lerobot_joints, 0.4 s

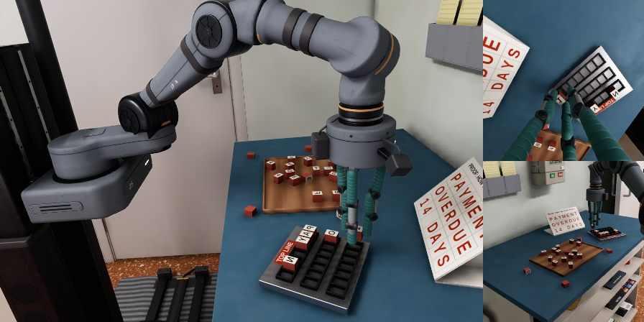R joints -13 44 48 61 -24 84 152, 611 -210 63, 0 1 -100, -48 -88 -1, 26. Torso joints 697. Base. Camera 457 -711 424, -6 92 -39, 100 2 -9
{"j1.pos": -12.6, "j2.pos": 44.4, "j3.pos": 47.7, "j4.pos": 61.4, "j5.pos": -23.9, "j6.pos": 84.4, "j7.pos": 152.2, "grip.pos": 20, "t1.pos": 697.1, "forward.pos": 0.0, "left.pos": 0.0, "turn_left.pos": 0.0}

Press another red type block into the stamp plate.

{"j1.pos": -13.7, "j2.pos": 45.8, "j3.pos": 48.5, "j4.pos": 62.8, "j5.pos": -22.9, "j6.pos": 81.6, "j7.pos": 151.6, "grip.pos": 0, "t1.pos": 697.1, "forward.pos": 0.0, "left.pos": 0.0, "turn_left.pos": 0.0}
